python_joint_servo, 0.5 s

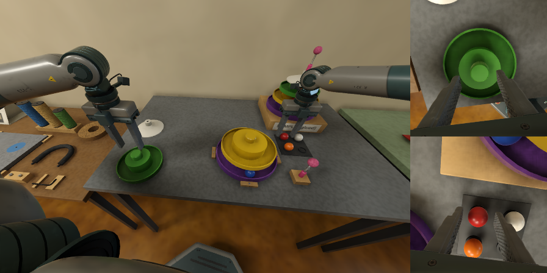R joints 109 31 -118 84 -72 75 -143, 688 -219 887, 1 -1 -100, 16 -99 1, 54. L joints 114 75 -94 137 -72 99 -108, 385 365 966, 0 1 -100, 16 -99 0, 62. Torso joints 595. Camera 134 23 1325, 70 19 -69, 26 -97 0
right.servo_j([1.911, 0.543, -2.054, 1.471, -1.252, 1.310, -2.487])
right.gripper.move(0.054)
left.servo_j([1.988, 1.304, -1.641, 2.387, -1.260, 1.719, -1.876])
left.gripper.move(0.062)
torso.move(0.595)

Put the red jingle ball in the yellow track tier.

right.servo_j([1.900, 0.543, -2.055, 1.471, -1.261, 1.302, -2.484])
right.gripper.move(0.030)
left.servo_j([1.988, 1.306, -1.640, 2.387, -1.261, 1.720, -1.878])
